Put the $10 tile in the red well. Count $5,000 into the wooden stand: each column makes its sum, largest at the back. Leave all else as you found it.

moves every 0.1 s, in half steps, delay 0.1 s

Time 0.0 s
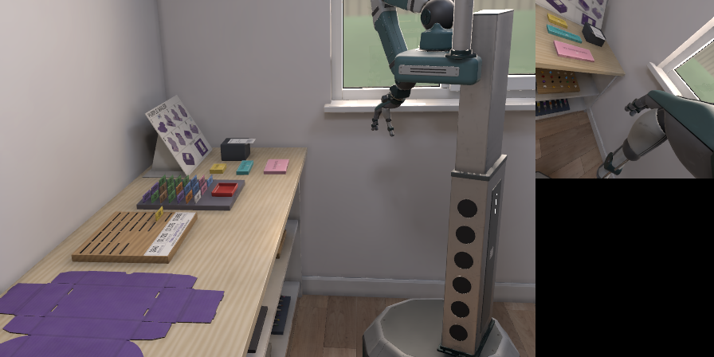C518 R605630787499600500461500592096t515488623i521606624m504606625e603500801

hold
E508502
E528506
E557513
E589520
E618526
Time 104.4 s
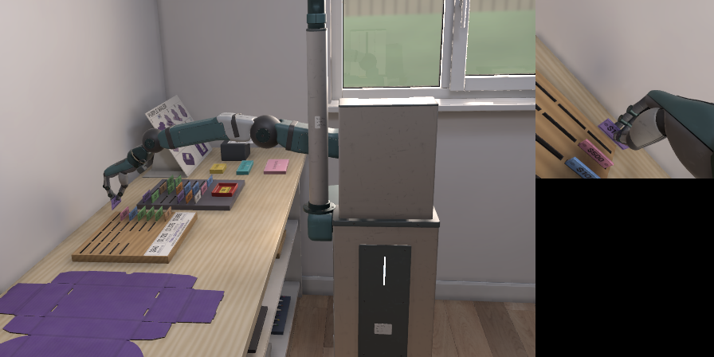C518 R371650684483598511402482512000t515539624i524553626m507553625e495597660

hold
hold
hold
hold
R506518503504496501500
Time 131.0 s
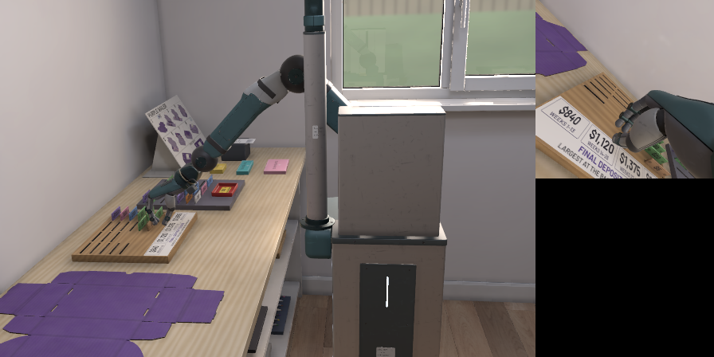C518 R416656639484599505403483515010t515534624i524559625m507559625e519550625

hold
R500502498
hold
hold
B505500500
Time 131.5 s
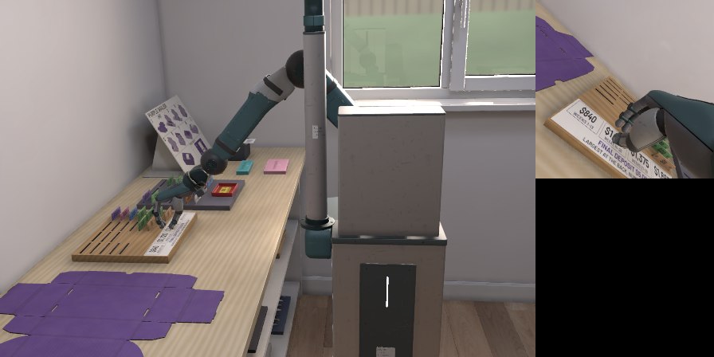C518 R421656634482598503403482515010t515534624i524559625m507559625e521548623

B515500500
B526500500
B536500500
B545500500
B552500500
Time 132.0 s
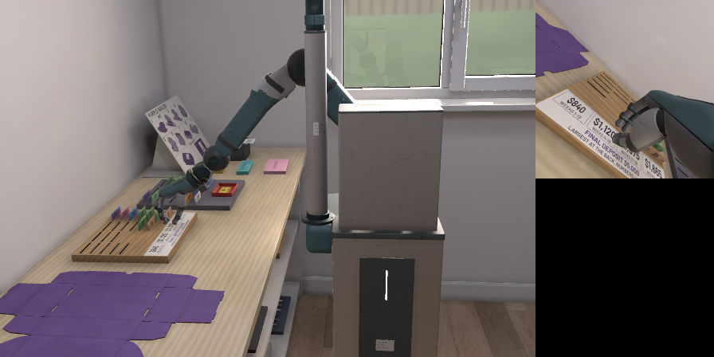C518 R422656644483598503403482515010t515534624i524559625m507559625e523548633

B558500500
B563500500
B566500499
B566500499
B565500500
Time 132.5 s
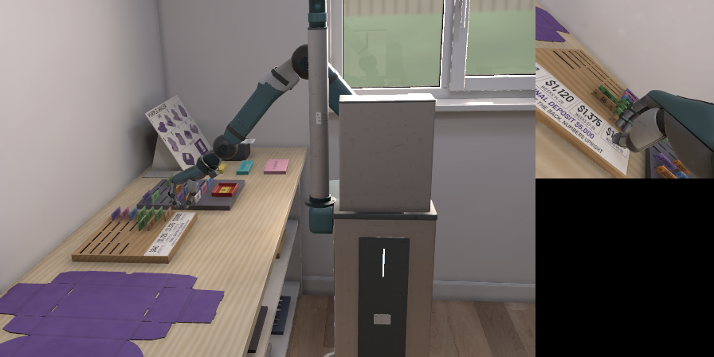C518 R426656677483598503403482515010t515534624i524559625m507559625e527548665

B562500500
B558500500
B552500500
B545500500
B536500500
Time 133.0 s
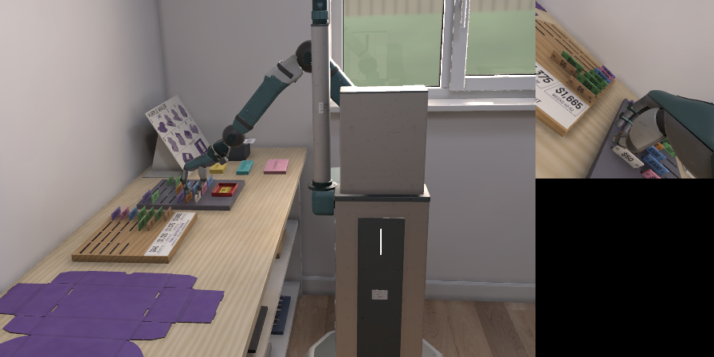C518 R431656709483598503403482515010t515534624i524559625m507559625e531548698

B525500500
B515500500
hold
hold
hold
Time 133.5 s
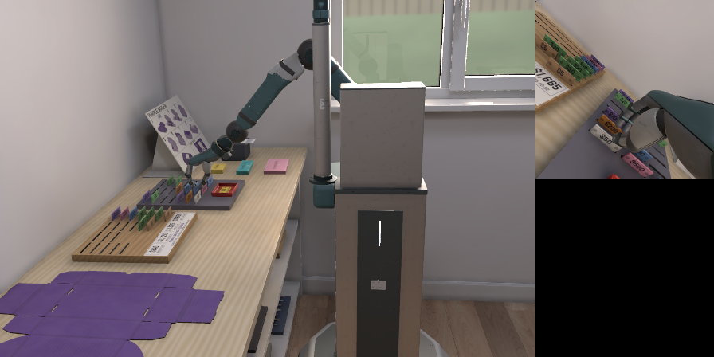C518 R432656722483598502403482515010t515534624i524559625m507559625e533548710

hold
R500518498
R501534492
R499536494
R500526498500500500500
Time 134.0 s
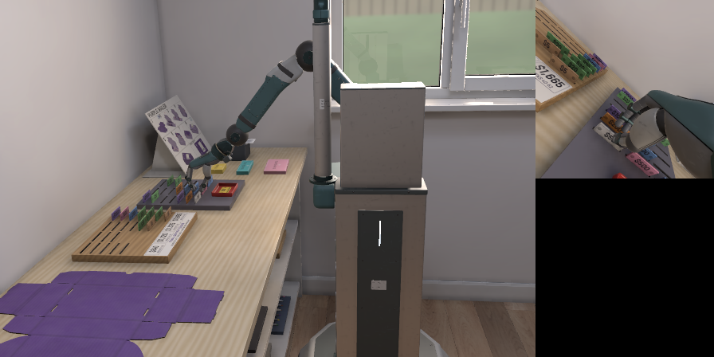C518 R432659721483598502403483515010t515534624i524559625m507559625e531549710

R502514500
hold
hold
Rt500505500i500496500m499495500
hold
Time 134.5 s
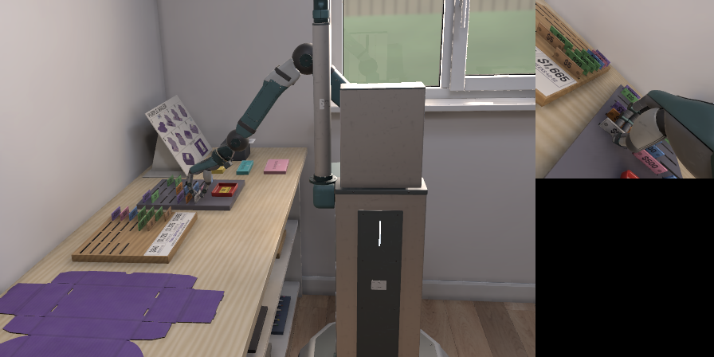C518 R432663720483598502403483514010t515534624i524559625m507559625e529551710

Rt500505500i500495500m500495500
Rt500505500i500495500m500495500
Rt500501500m500498500
Rt500505498i499499499m500499499
R500498500t501508497i498499499m500498498
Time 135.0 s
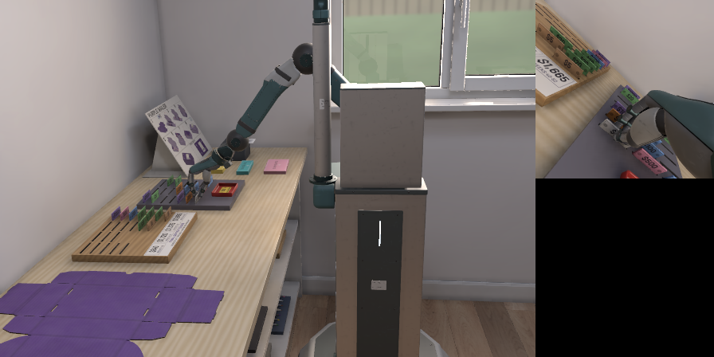C518 R432663720483598502403482514000t515538625i525553626m506554626e529551710

R500488500
R498470500t501508498i499496499m500495499
R489446506502500498500m499495498
R474432516503498495500
R448454531505498493500
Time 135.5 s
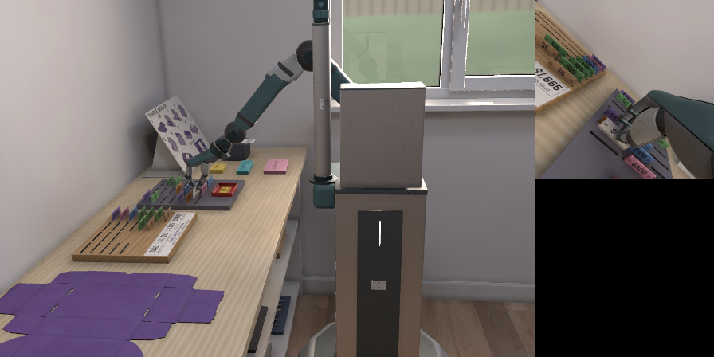C518 R431656721483599503402483514000t515540625i524554626m507553626e532549710

R424484547505500493500
R413500554505500493500
R413500554505498495500
R415498554505498495500
R420500551505500495500
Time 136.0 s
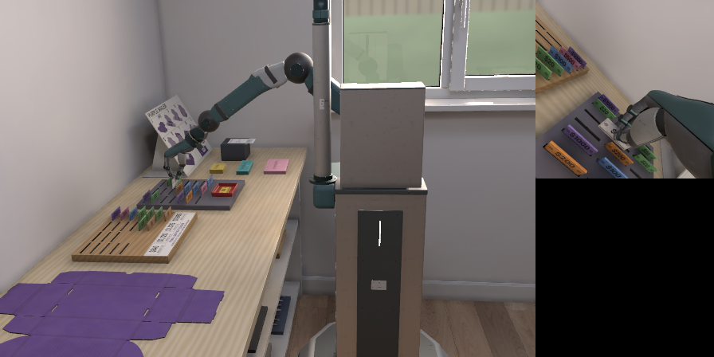C518 R410650734491599508401490512000t515540625i524554626m506553625e522559714

R450502531
R483500510
hold
hold
Rt500508498m500497499
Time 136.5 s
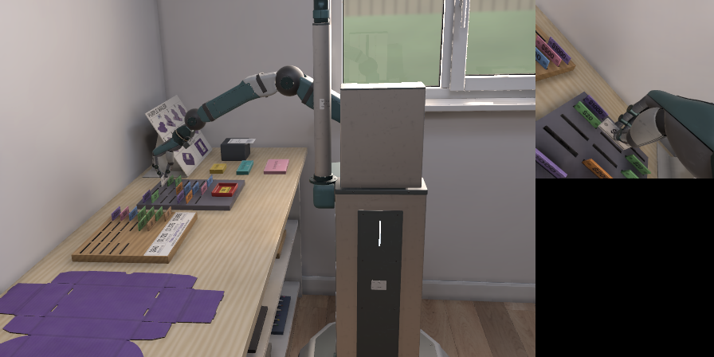C518 R401650740492599509401491512000t515540625i524554626m506553625e514569718

B494500500
B483500500
B471500500
B460500500
B451500500
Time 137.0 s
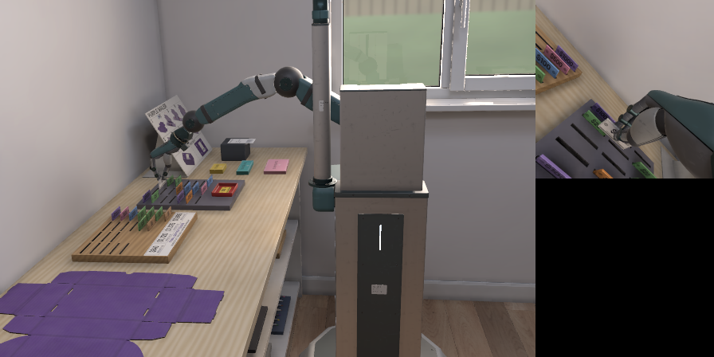C518 R399651731492599509401491512000t515540625i524554626m506554626e514569711

B444500500
B439500500
B436500499
B436500499
B438500499
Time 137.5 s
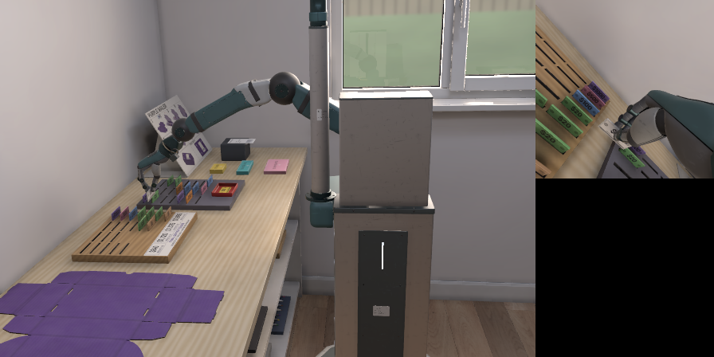C518 R395650699492599509401491512000t515540625i524554626m506554626e509569680

B443500500
B449500500
R500500502500500500500 B458500500
B469500500
B481500500
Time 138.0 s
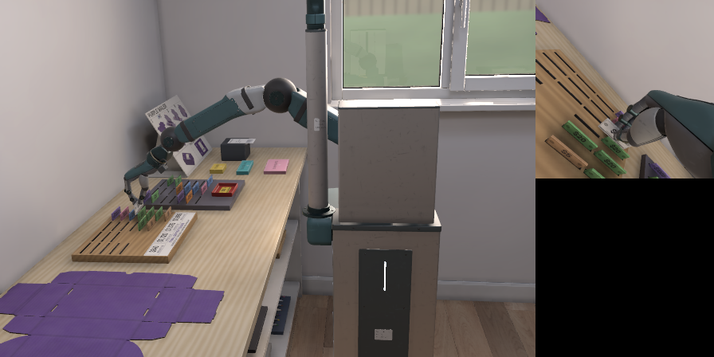C518 R391650671492599510401491512000t515540625i524554626m506554626e505569651

B492500500
hold
hold
hold
hold
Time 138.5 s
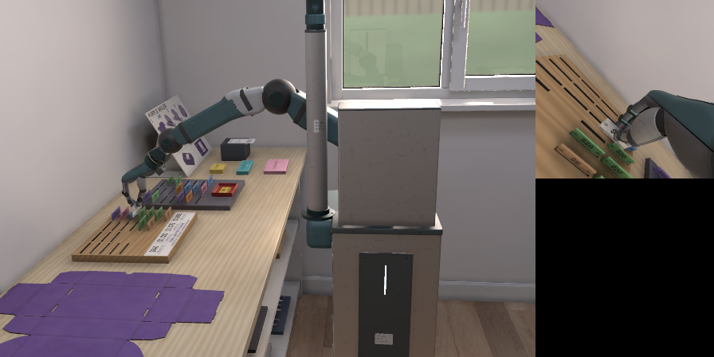C518 R391651668492599509401491512000t515540625i524554626m506554626e505569646

R498504484500498498500
R496510470498496498500
R496518472499496496500
R497526480
R495528491
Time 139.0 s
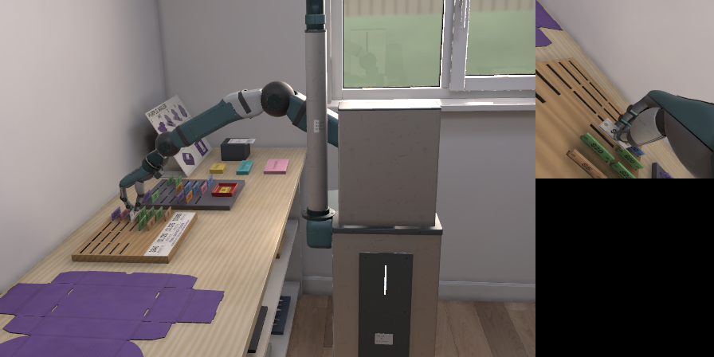C518 R390654663494599509401493510000t515540625i524554626m506554626e504570644

R494524497500500500500
R492520499
R492516499
R495510497
R499508494
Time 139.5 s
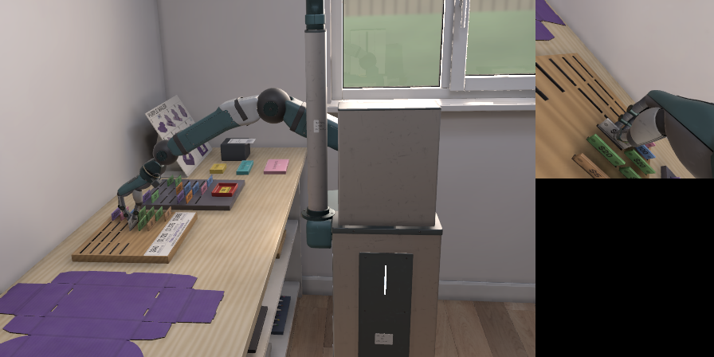C518 R388659662494599508401494509000t515540625i524554626m506554626e501575644

R501510496500500500500
R502512500
R502508500
hold
hold
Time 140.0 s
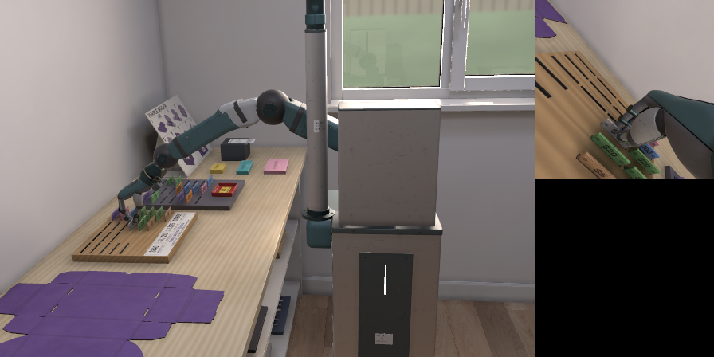C518 R389662662494600508401493509000t515540625i524554626m506554626e500576644

R500502500
Rt500506498i500497499
Rt500502500i500499500m500499500
R500500498t500499500i500501500m500501500
Rt500497500i500503500m500503500
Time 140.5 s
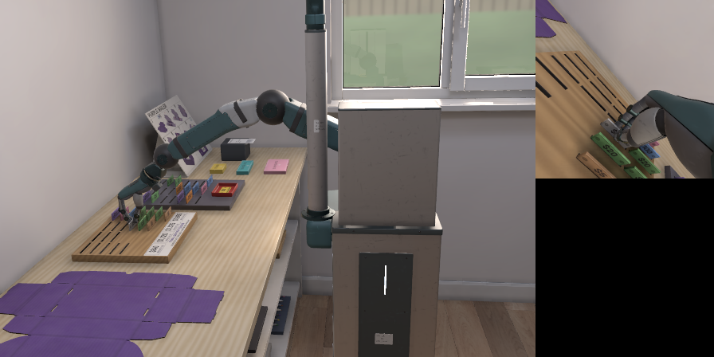C518 R389662662494600508401493509000t514539625i524554626m506554626e500576644

Rt500495500i500505500m500505500
Rt501495499i500505499m500505499
Rt501497499i500502499m500503499
hold
R500496500t500501500
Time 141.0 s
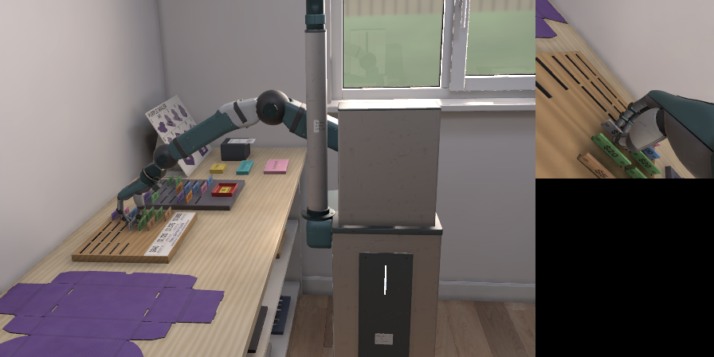C518 R388662662494600508401494509010t515534624i524559625m506559625e500576644

R500486500t500501500
R506474499m500499500
R529470490499502504500
R556474480497502506500
R573484472497502506500
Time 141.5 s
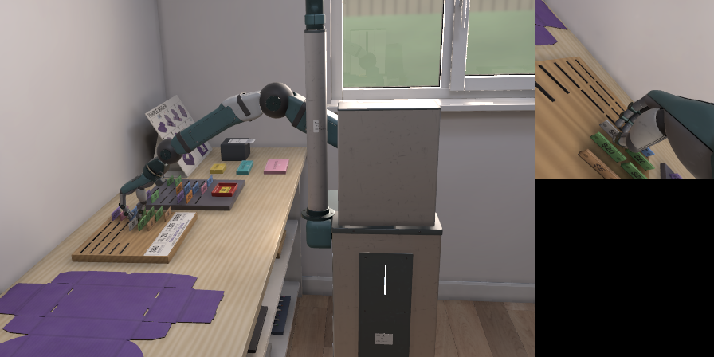C518 R393657660492599507401491510009t515535624i524559625m506559625e503571643

R581496471497502506500
R583500470495504507500
R584500468495504507500
R584500468495502507500
R577500471495502505500
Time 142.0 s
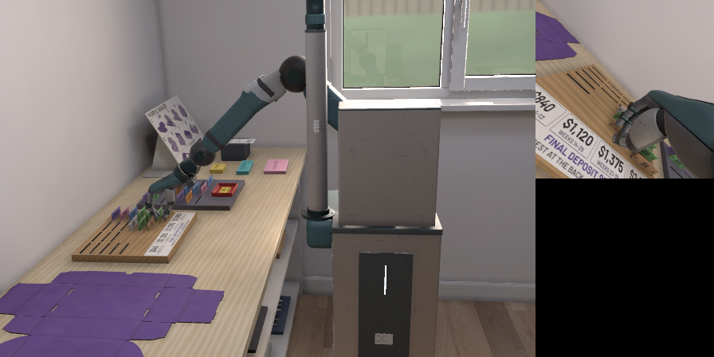C518 R415655652484599504402484513009t515535624i524559625m506559625e517553640

R548500481
R515502494
hold
R500500500500500500500
hold
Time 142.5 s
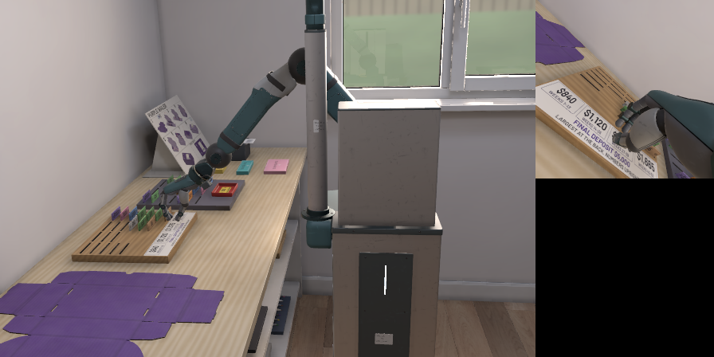C518 R423656649483599503403483514009t515535624i524559625m506559625e523548638

hold
hold
B504500500
B512500500
B522500500
B531500500
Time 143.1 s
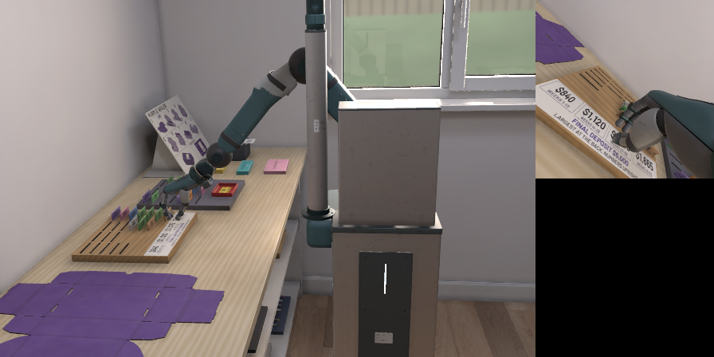C518 R423656651483598503403482514009t515535624i524559625m506559625e524548640

B539500500
B545500500
B552500500
B558500500
B562500500
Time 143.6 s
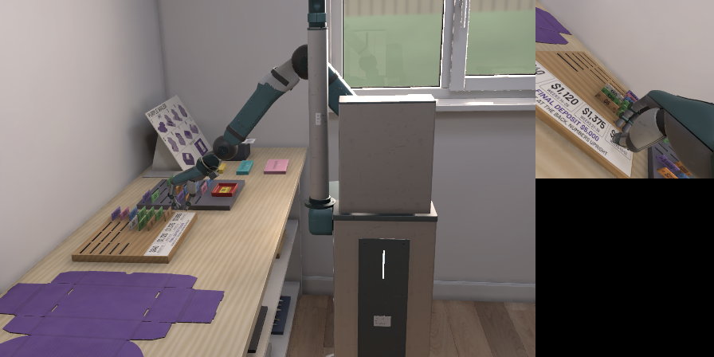C518 R426656673483598503403482514009t515535624i524559625m506559625e527548662

B565500500
B568500500
B570500500
B569500500
B567500500
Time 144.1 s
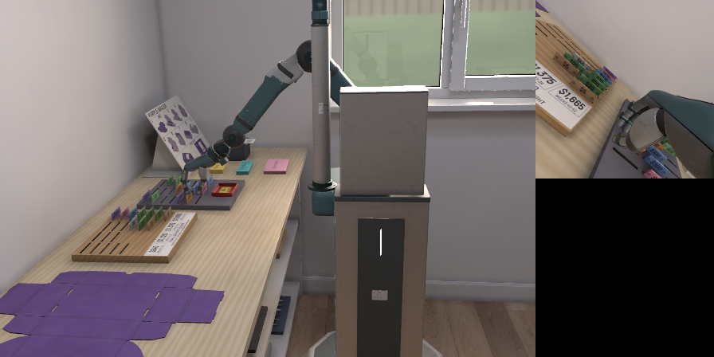C518 R431656709483598503403482514009t515535624i524559625m506559625e532548698

B565500500
B562500500
B556500499
B550500500
B544500500
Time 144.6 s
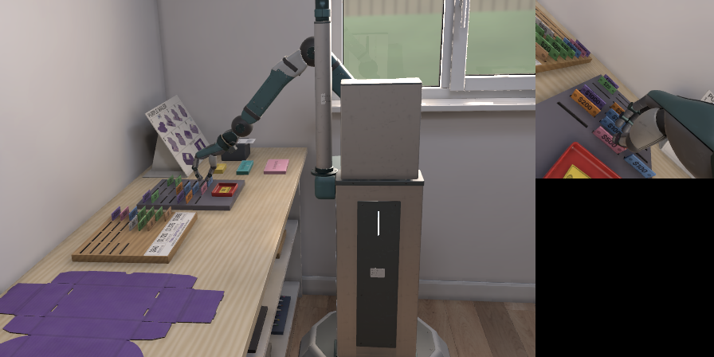C518 R436656744483598503403482515009t515535624i524559625m506559625e537548733

B537500500
B528500500
B520500500
B511500500
hold
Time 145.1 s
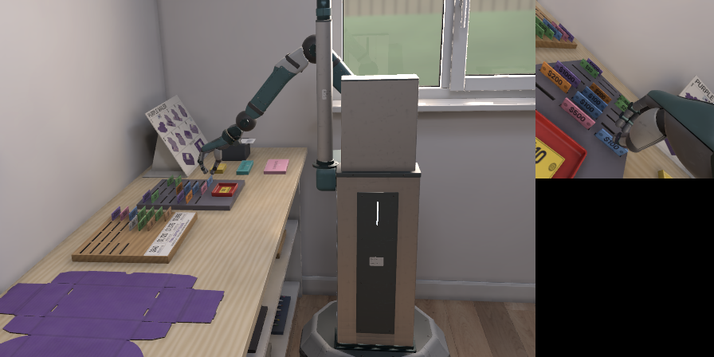C518 R439656762483598503403482514009t515535624i524559625m506559625e539548751

hold
hold
hold
R501518504
R501536506
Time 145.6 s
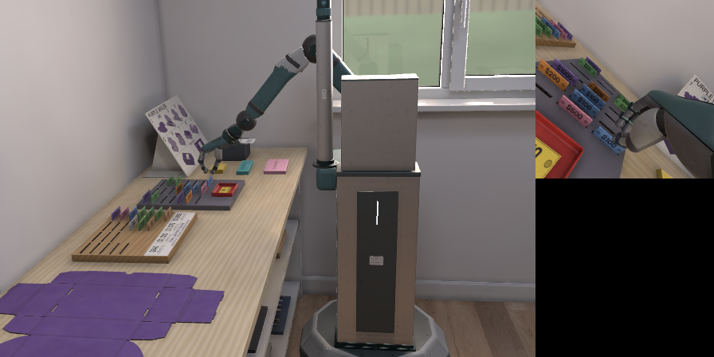C518 R439656763483598503403482514009t515535624i524559625m506559625e539548752

R499536506
R500526502500500500500
R502514500
hold
hold
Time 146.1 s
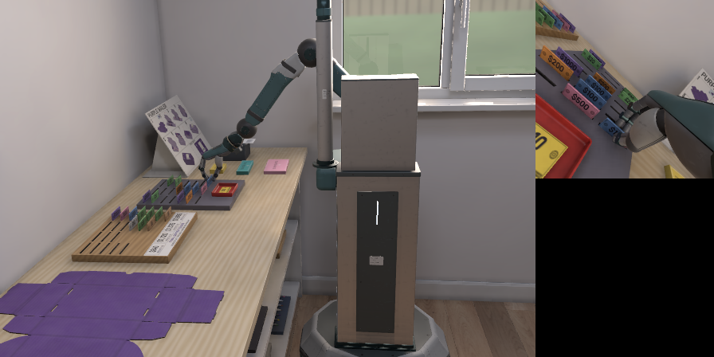C518 R439663764483598503403483515009t515535624i524559625m506559625e535551753

Rt500505500i500496500m500496500
hold
Rt500505500i500496500m500495500
Rt500505500i500496500m500495500
Rt500500499i500496500m501500500
Rt500502499i499500500m500499499
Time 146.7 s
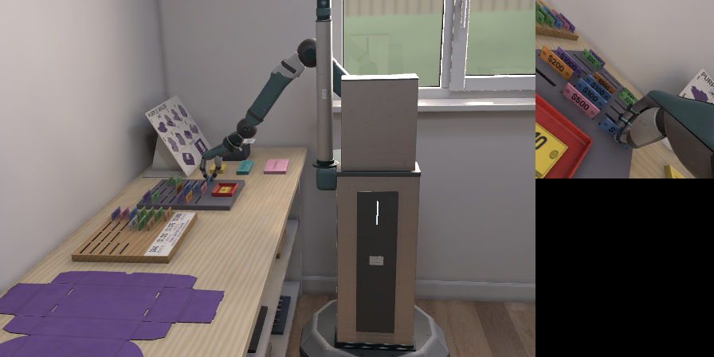C518 R439663764483598503403483515001t515539625i524555625m506554626e535551753

Rt500507498i499499499m500497498
Rt501510497i499499499
R500498500i499498499
R500486500t501507498i499497499m499496499
R498470500m499496498
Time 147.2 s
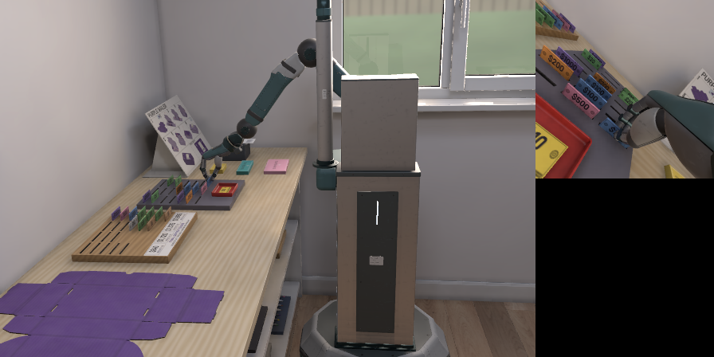C518 R439663764483598503403483515000t515540624i524555625m507554625e535551753

R491446505502500498500
R479432511501498496500
R453452523503498495500
R428484536503500495500
R417500542503500495500
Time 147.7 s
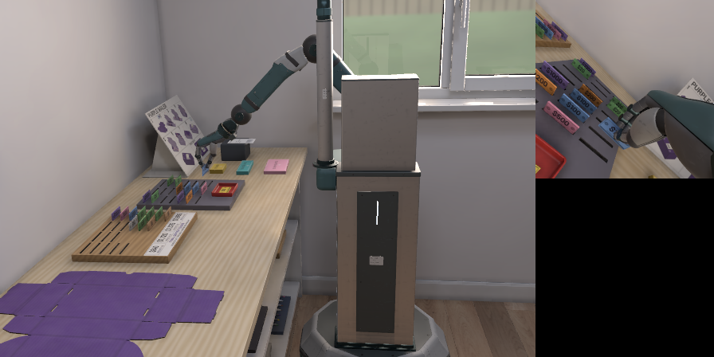C518 R433650767485599505402485514000t515540624i523555625m506554625e538549753

R417500542505498495500
R417500542505498495500
R415500542504500497500
R415500542504500497500
R423500539504498497500
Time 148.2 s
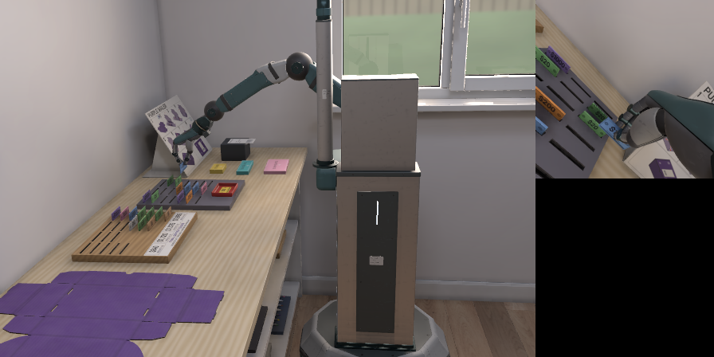C518 R410650778491599508401490512000t515540624i523555625m506554625e523565758

R453502525
R485500508
hold
hold
hold
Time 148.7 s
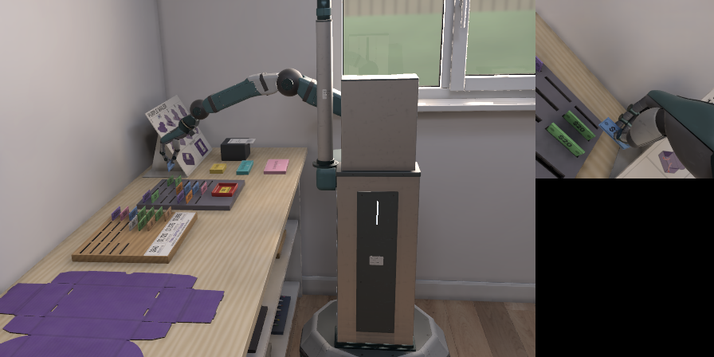C518 R400650783492599509401491512000t515540624i523555625m506554625e516577761

R500500500 B496500500
B488500500
B478500500
B470500500
Rt500507498m500497499 B462500500
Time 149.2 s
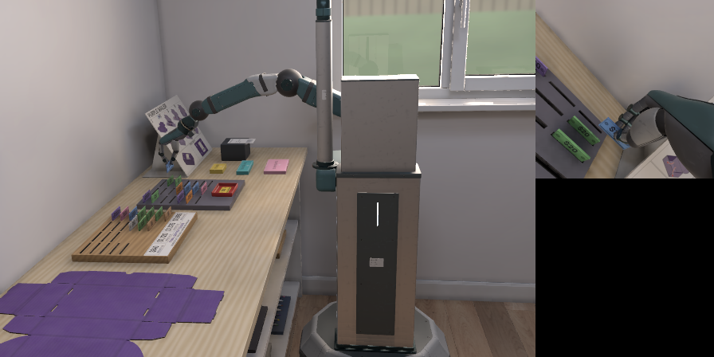C518 R399651779492599509401491512000t515540624i523555625m506554625e515577756

B455500500
B448500500
B443500500
B438500500
B435500501
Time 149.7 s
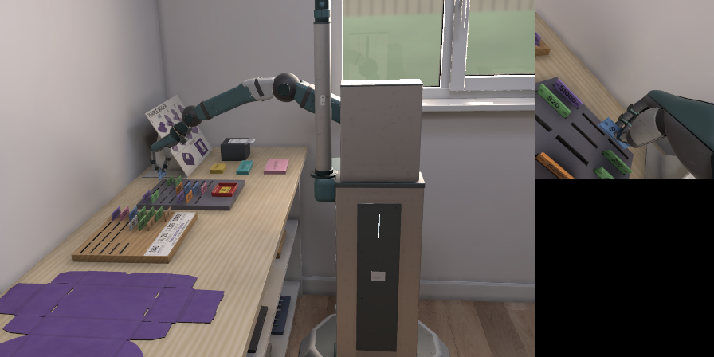C518 R395651753492599509401491512000t515540625i523555625m506554625e512577730

B432500501
B431500500
B431500500
B433500500
B434500500
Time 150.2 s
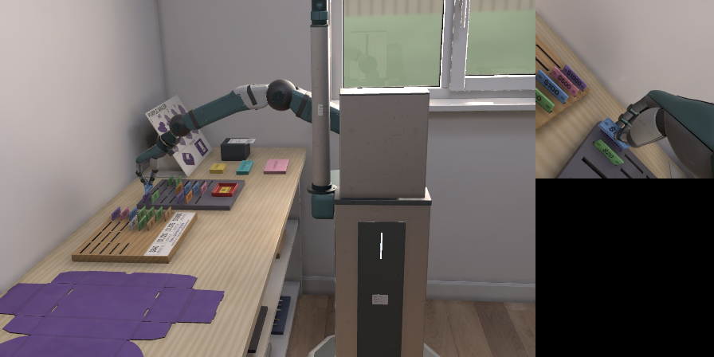C518 R390650716492599510401491511000t515540625i523555625m506554625e507577693

B438500500
B442500500
B448500500
B454500500
B462500500
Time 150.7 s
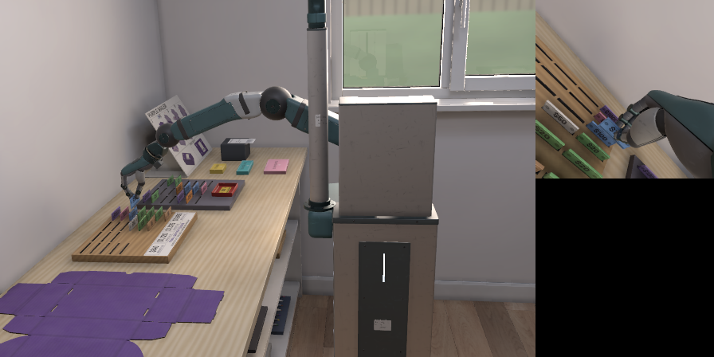C518 R386650683492599510401491511000t515540625i523555625m506554625e502577660

B470500500
B478500501
B486500500
hold
hold
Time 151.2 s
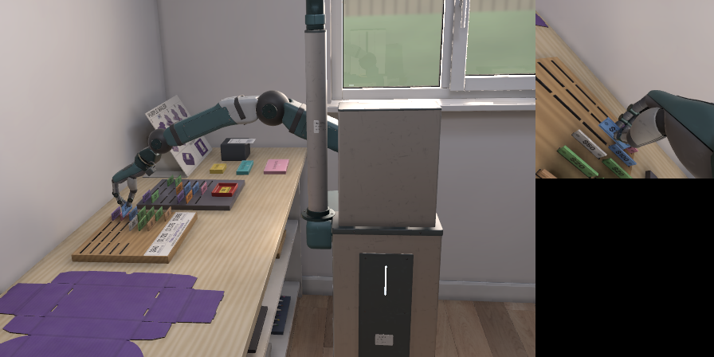C518 R384650668492599510401491511000t515540625i523555625m506554625e500577645

R500502500 B500500500
R500518484502494498500
R498532470503490495500
R495534480
R493526493
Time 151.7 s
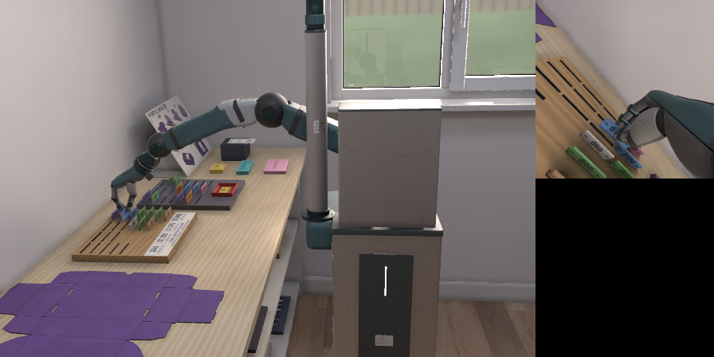C518 R383654664493599511401492508000t515540625i523555625m506554625e499578644

R492520497
R490516499
R494512499
R499510496
R501510496
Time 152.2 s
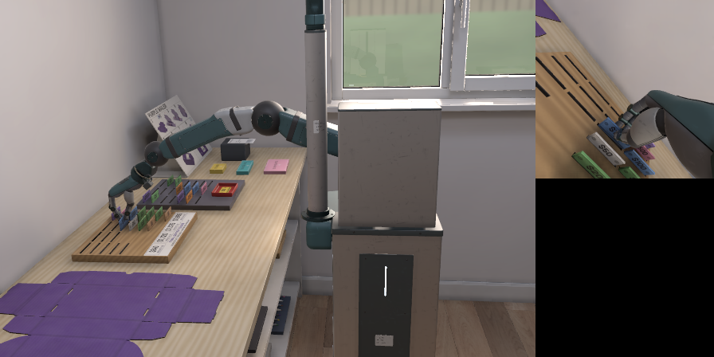C518 R381660664493599511401493507000t515540625i523555625m506554625e497583644

R502512500
hold
hold
hold
Rt500503499i500499499m500498499
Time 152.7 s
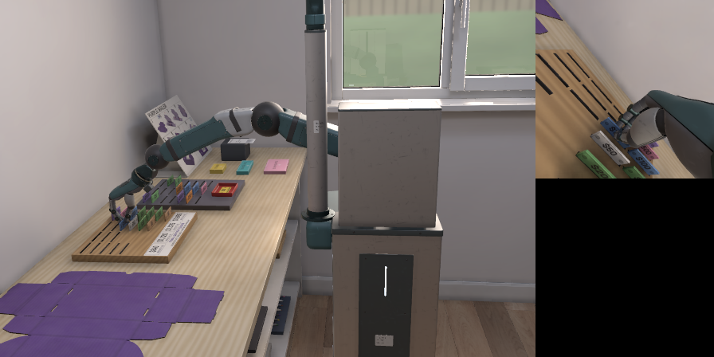C518 R381662663493599510401492507000t515540625i523555625m506554625e496584644

Rt501500500i500499500m500499500
Rt500498500i500502500m500502500
Rt500496500i500504500m500505500
Ri500504500
Rt500497500
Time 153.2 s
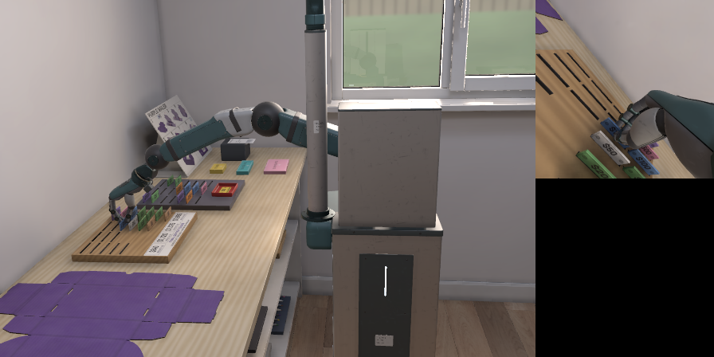C518 R381662663493599510401493507004t515538625i523557625m506556625e496584644

Ri500501500
hold
R500492500
R500480500
R511472492498500502500
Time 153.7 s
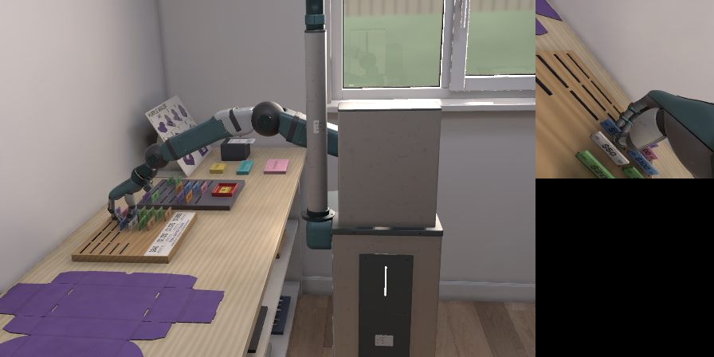C518 R381661663493599510401493507009t515535625i524559625m507559626e496584644

R530470482497504506500
R547476471493506509500
R558488464493506509500
R561498459491506507500
R561500459491506507500
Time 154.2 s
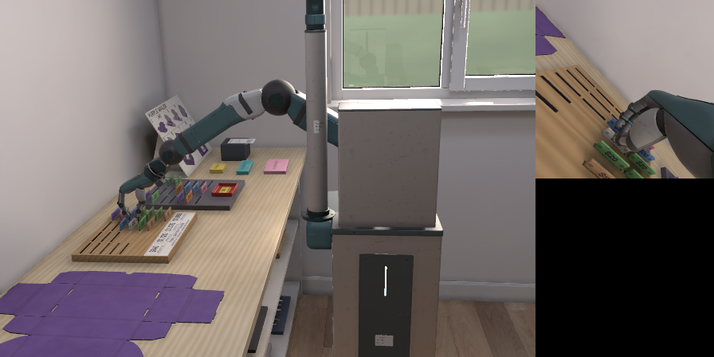C518 R392656656486599506402486511009t515535625i524559625m507559626e504569641

R546500469493504507500
R522500485
hold
hold
hold
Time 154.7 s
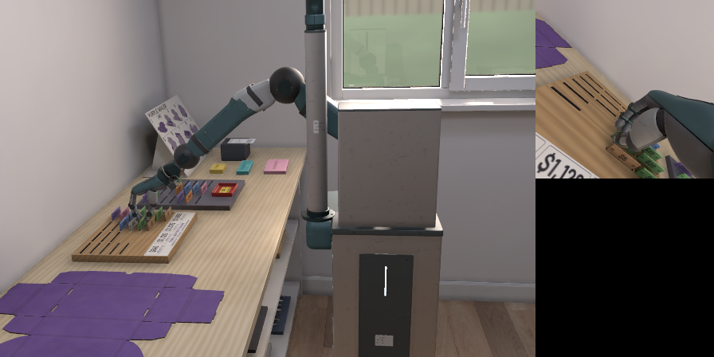C518 R400656651483598503403482515009t515535625i524559625m507559626e510560638

B502500500
B509500500
B519500500
B529500500
B539500500
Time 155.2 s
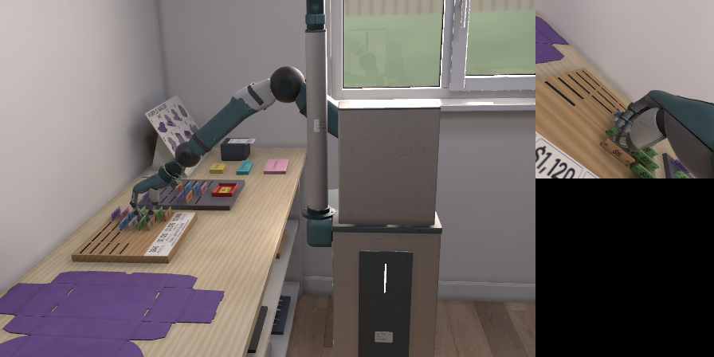C518 R400656656483598503403483515009t515535625i524559625m507559626e511560642

B547500500
B553500500
B558500500
B563500500
B566500499
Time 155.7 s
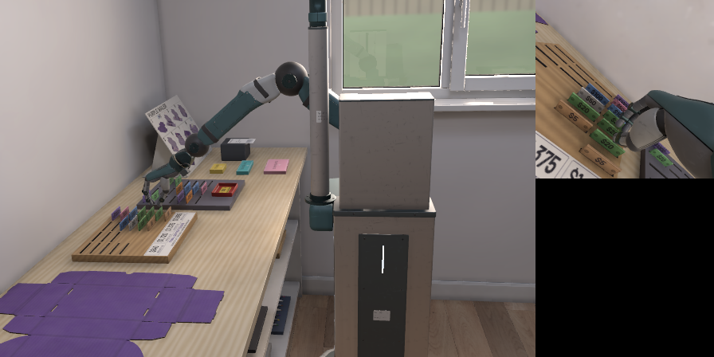C518 R404656684483598503403483515009t515535625i524559625m507559626e514560668

B567500499
B567500500
B565500500
B561500500
B556500500
